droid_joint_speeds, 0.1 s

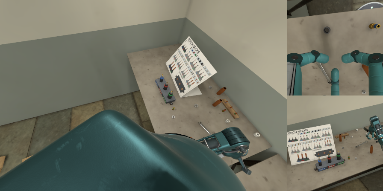R joints 22 13 122 -22 -101 -155, 415 -180 70, 0 1 -100, -52 85 1, 33, tips 0 -24 136, 21 12 136, -22 13 136. Torso joints 679. Base. Camera 74 52 709, 34 40 -85, 76 -65 0

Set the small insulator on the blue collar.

[0.45, 0.00, -0.47, 0.09, 0.49, 0.06, 0.78, 0.000, 0.000, 0.000, 0.000, 0.000, 0.000, 0.000, 0.000, 0.000, 0.000, 0.000, 0.000, 0.00]
